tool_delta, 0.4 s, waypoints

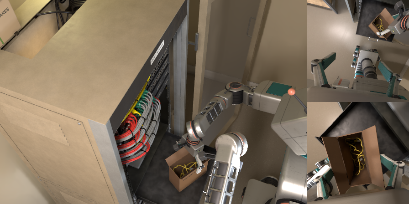R 92 1480 776, -11 99 -7, -58 0 81, 144. L 197 1177 530, 0 100 0, 41 0 91, 144. Camera 1645, -4 79 62, 100 6 0

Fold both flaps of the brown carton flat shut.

R501492491500500500480 L500500500
